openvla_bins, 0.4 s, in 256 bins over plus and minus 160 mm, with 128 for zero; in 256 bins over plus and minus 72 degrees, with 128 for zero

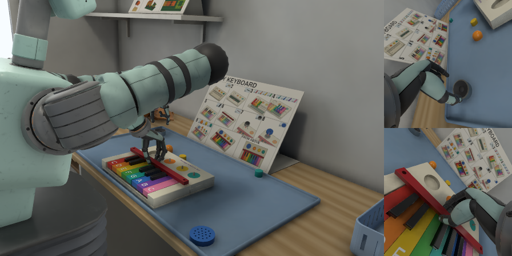R -120 98 1008, -3 95 30, 77 -17 62, 13, tips 13 25 104, 18 51 105, 3 52 105. L -133 -28 1359, -4 95 32, -94 -15 32, 36, tips 12 -6 104, 13 -72 105, 5 -36 62. Base. Camera 474, 4 -95 -32

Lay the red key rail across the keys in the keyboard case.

129 130 129 128 128 127 2 128 124 130 128 131 129 128 130 129 128 128 128 128 128 128 114 128 128 128 128 128 128 128 128 128 128 128 128
